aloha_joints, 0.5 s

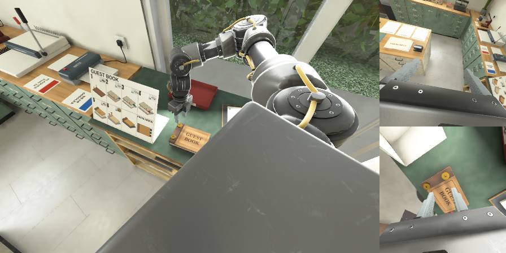R joints 80 54 -101 107 -70 -7 -42, 449 -352 152, -3 8 -100, 6 -99 -9, 42. L joints 40 120 -5 130 -66 -1 -35, 398 563 626, 79 26 -56, 31 -95 0, 110. Torso joints 931. Base. Head -46 56. Camera 100 -51 754, 39 -40 -83, -72 -69 0
[0.702, 2.100, -0.095, 2.264, -1.146, -0.017, -0.620, 1.00, 1.399, 0.936, -1.768, 1.868, -1.226, -0.120, -0.729, 0.38, 0.931, 0.000, 0.000, 0.000, -0.806, 0.977]

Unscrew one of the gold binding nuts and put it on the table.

[0.704, 2.101, -0.095, 2.266, -1.146, -0.017, -0.619, 1.00, 1.326, 0.900, -1.791, 1.795, -1.194, -0.239, -0.640, 0.38, 0.931, 0.000, 0.000, 0.000, -0.804, 0.976]
